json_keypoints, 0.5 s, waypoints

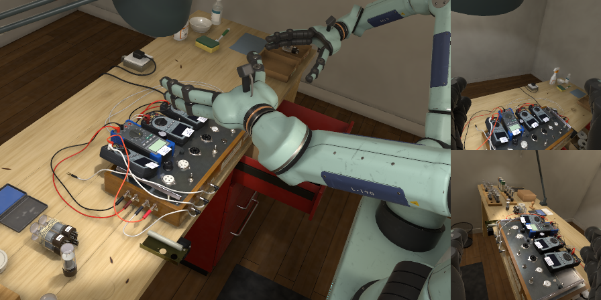R 521 -410 360, 46 84 -28, 89 -44 12, 152, tips 0 -92 177, 15 90 178, -15 90 178. L 551 105 548, 77 -62 -13, -58 -77 24, 152, tips 0 92 177, 15 -91 178, -15 -91 178. Camera 257 817 1017, 24 -72 -65, -89 -43 14
{"right": {"points": [466.1, -511.3, 393.8, 444.3, -372.0, 349.5, 597.6, -447.8, 370.9], "thumb": [0.0, -91.7, 176.7], "index": [15.2, 90.1, 178.2], "middle": [-15.2, 90.1, 178.2]}, "left": {"points": [458.1, 179.3, 563.9, 500.3, 37.9, 569.1, 600.9, 171.3, 526.9], "thumb": [0.0, 92.1, 176.5], "index": [15.2, -90.6, 178.0], "middle": [-15.2, -90.6, 178.0]}}

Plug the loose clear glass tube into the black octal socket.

{"right": {"points": [486.0, -487.3, 390.2, 453.8, -356.8, 337.2, 604.1, -409.8, 359.7], "thumb": [0.0, -80.9, 176.8], "index": [15.2, 79.5, 178.3], "middle": [-15.2, 79.4, 178.3]}, "left": {"points": [450.1, 212.4, 564.0, 492.4, 70.9, 569.1, 592.9, 204.4, 526.9]}}
